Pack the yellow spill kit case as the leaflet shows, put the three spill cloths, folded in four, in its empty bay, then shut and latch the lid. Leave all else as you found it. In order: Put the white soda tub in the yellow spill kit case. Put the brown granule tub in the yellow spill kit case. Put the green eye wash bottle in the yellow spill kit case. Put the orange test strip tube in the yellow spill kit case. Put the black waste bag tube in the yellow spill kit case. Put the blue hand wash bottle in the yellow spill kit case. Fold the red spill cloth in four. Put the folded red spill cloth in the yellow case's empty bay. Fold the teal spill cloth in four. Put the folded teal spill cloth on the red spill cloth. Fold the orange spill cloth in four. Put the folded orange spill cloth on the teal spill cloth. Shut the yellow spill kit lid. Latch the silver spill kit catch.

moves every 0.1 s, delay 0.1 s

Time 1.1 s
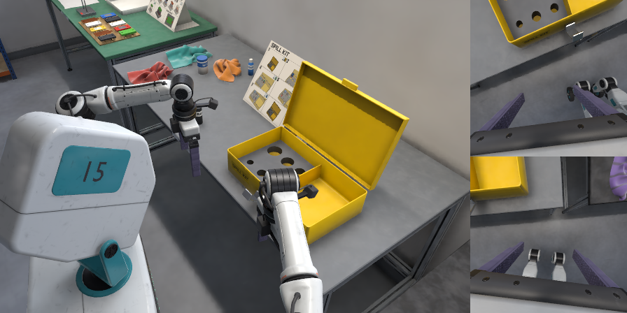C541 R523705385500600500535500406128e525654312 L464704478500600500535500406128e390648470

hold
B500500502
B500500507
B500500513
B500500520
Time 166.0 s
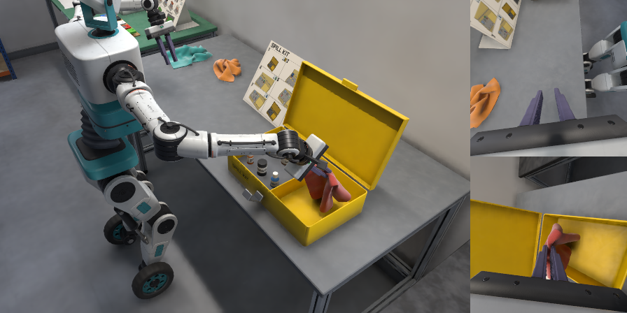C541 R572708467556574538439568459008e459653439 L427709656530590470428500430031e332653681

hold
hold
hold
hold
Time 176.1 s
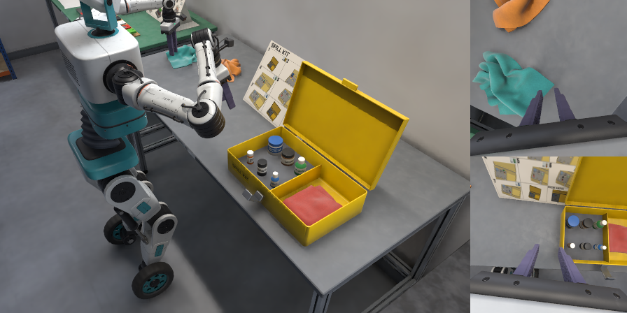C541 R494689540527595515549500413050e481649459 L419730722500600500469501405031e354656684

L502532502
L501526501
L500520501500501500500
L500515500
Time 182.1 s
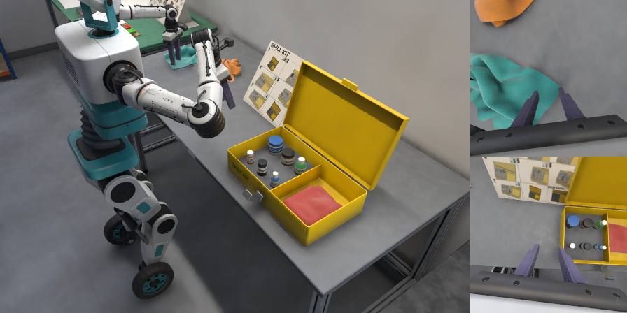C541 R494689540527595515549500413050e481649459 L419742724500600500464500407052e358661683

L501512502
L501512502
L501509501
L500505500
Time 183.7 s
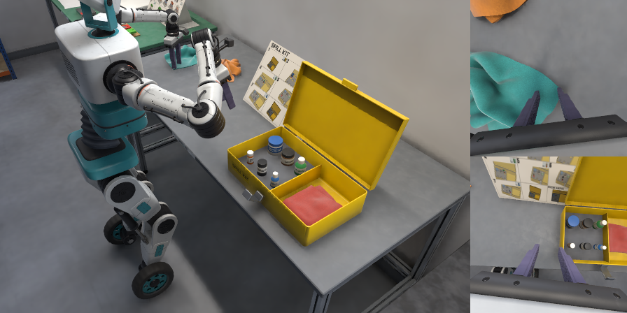C541 R494689540527595515549500413050e481649459 L420748724500600500464500407046e360663683

hold
hold
L500501500500500500495
hold
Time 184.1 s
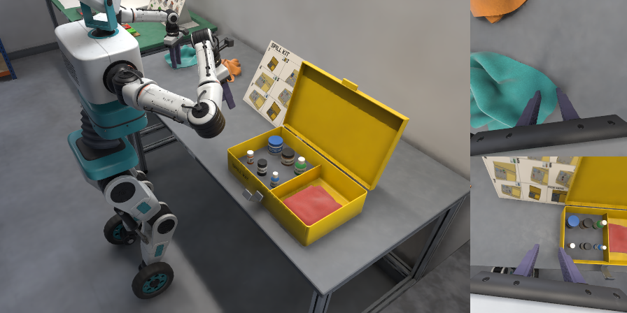C541 R494689540527595515549500413050e481649459 L420748724500600500464500407035e360663683

L500501500500500500494
hold
L499501500500500500495
hold
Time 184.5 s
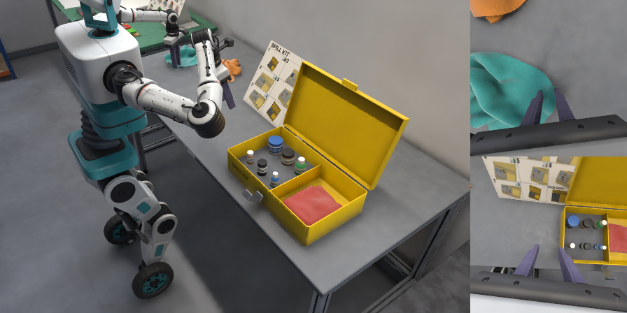C541 R494689540527595515549500413050e481649459 L420748724500600500464500407025e360663683

hold
L500501501500500500495
hold
hold
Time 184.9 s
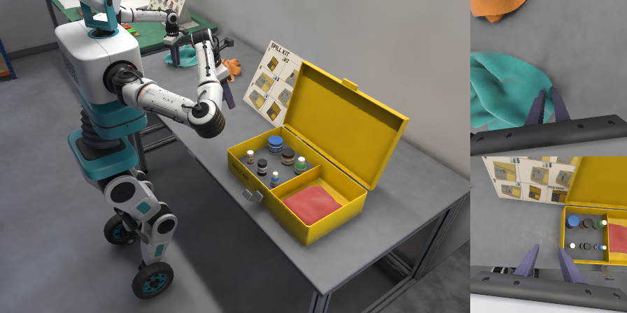C541 R494689539527595515549500413050e481649459 L420748724500600500464500407020e360663683

L500501500500500500494
hold
L500501500500500500496
hold
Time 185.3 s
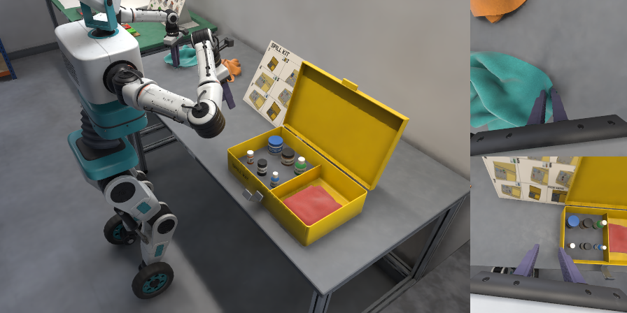C541 R494689540527595515549500413050e481649459 L420748724500600500464500407011e360663683

L500501500500500500496
hold
hold
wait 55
R499499502501497500500 L500495500
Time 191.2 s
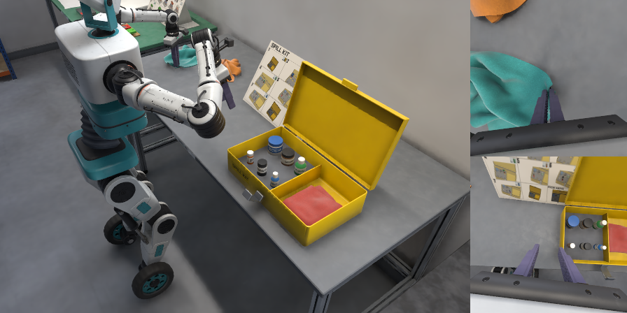C541 R494689540527595515549500413050e481649459 L420748724500600500464500407006e360663683

R498499505503495499500 L500488500
R497499506504493499500 L500481500
R496498508504490499500 L499477499
R495498509504489498500 L499474499
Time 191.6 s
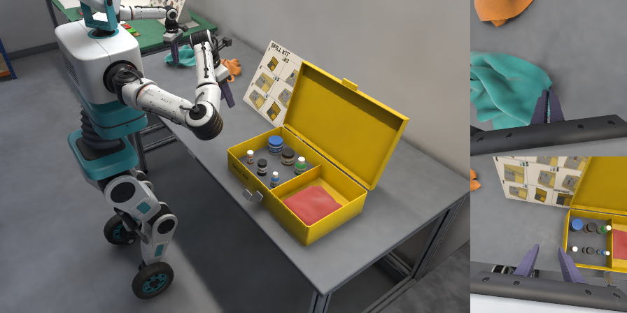C541 R493689542527594521556503417050e479650457 L420742724500600500464500407006e359662683

R494499509504490498500 L499474498
R495499508504490498500 L500469497499500499500e493485501
R495498508505489499500 L499464495499501498500
R495498508505489499500 L498459493498502496500
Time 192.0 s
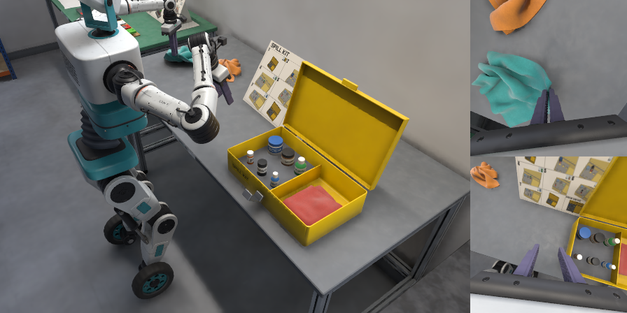C541 R490688546524591533571506429050e476650453 L419727723502600500464501407006e354655684

R495498508505490498500 L499456492497502495500
R494498509504490498500 L499456491498502496500
R495498509504490499500 L499456489498502496500
R495498508505489499500 L500456487497502495490
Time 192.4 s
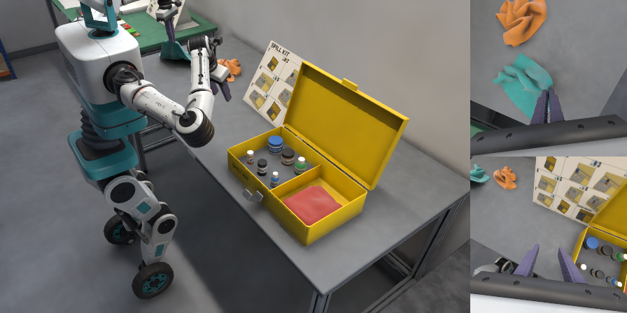C541 R488687549522589541580508440050e474651451 L419710720508600497461501408006e350651684

R495498508505489498500 L500456484497502495500
R495498508504490498500 L500456480496504494500e492487499
R494498508504490498500 L501456477496505493500
R494498508505490498500 L502457473496505493500
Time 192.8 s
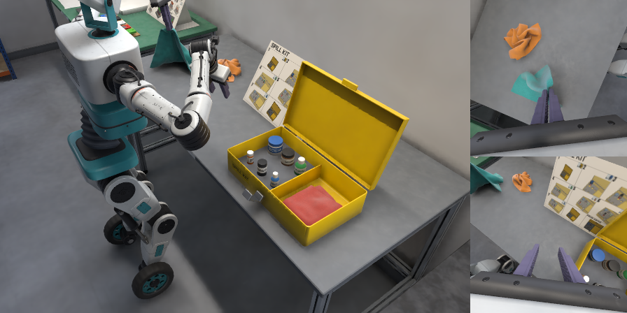C541 R486686553516585550588510454050e471651448 L419690712517598492457500410005e345646683

R494498508505490499500 L501457471495505493500
R495498508504489499500 L502458470495506493500
R495498508504489498500 L503460469495506493500
R494498508505490498500 L505462465495506493500
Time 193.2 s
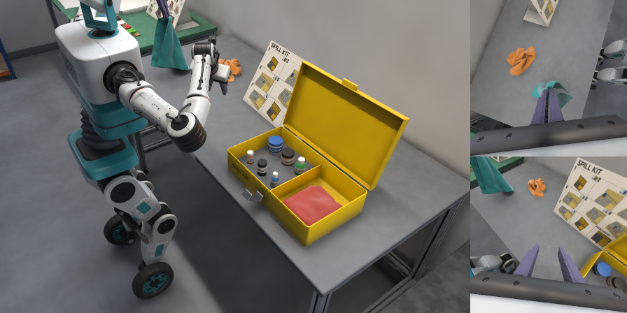C541 R483685557509581558596510472050e468651446 L420669697528595484449500414004e341642682

R494498508505490499500 L507465462495506493500e499493499
R494498508504490499500 L509471462496506494500e501492499
R494498508504490498500 L511478463496505495500e502492499
R494498508505489498500 L512484463496505496500e506495500
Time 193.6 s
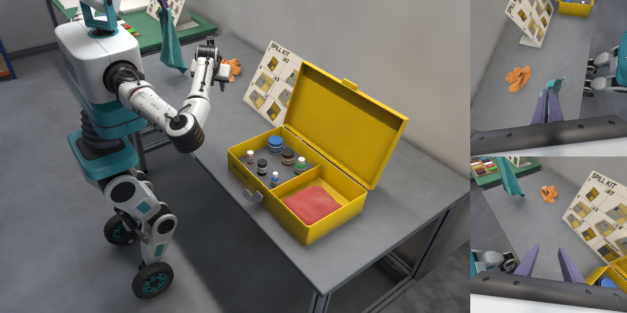C541 R481684560502577564599509486050e468651445 L424657683534591477443501418004e341640682

R494497507505489498500 L512487463497505497500e506497500
R494497507504490498500 L513490463497505497500
R494498507504490499500 L515491462497505497500
R494498507504490499500 L515492462497505497500
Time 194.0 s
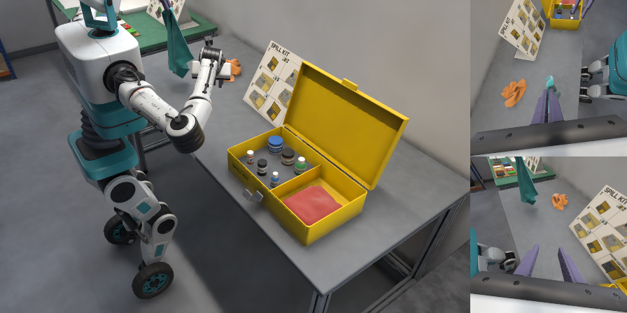C541 R478683563493573568600507503050e468651445 L429652667537588471438500422004e344638682

R493498507505490498500 L515493462497505496500
R493498508505489498500 L514493462497504496500
R494498507504489499500 L514492462497504497500e512494499
R494498507504490499500 L514492462497505497500e513494499
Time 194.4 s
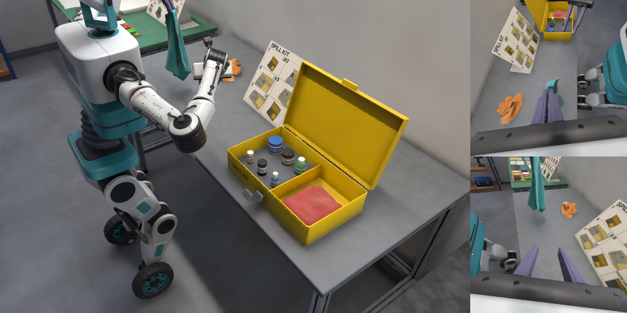C541 R475682567484568571598504519050e469652446 L436649650539585465433500426004e350636682

R494498506505491498500 L514493463497505497500e513495499
R495498505504492498500 L510494471497504498500
R497499503502495499500 L507496482498502498500
R499499502501498500500 L504498492
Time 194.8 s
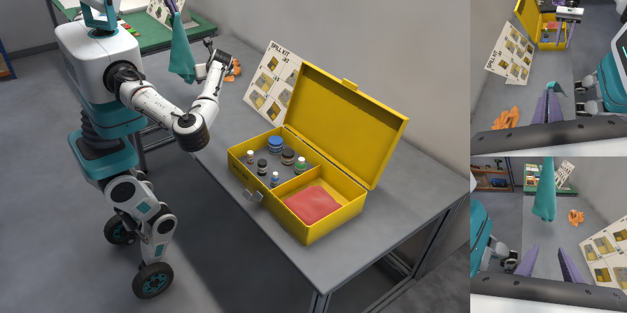C541 R473682569476565572595500532050e471652448 L441646636540583460429500430004e356633682

hold
R499500500
L500500500500501500500
hold
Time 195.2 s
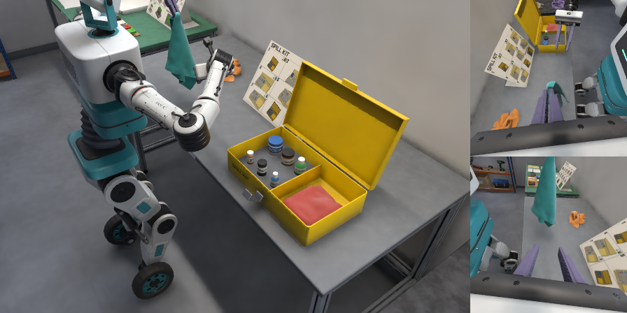C541 R473681569475564573594500533050e472652449 L442646635540582459429500430004e356633682

hold
hold
hold
hold
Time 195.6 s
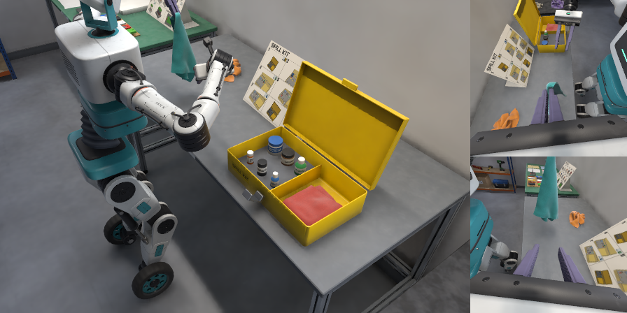C541 R473682569475564573594500533050e472652449 L442646635540582459428500430004e357633682

hold
hold
hold
hold
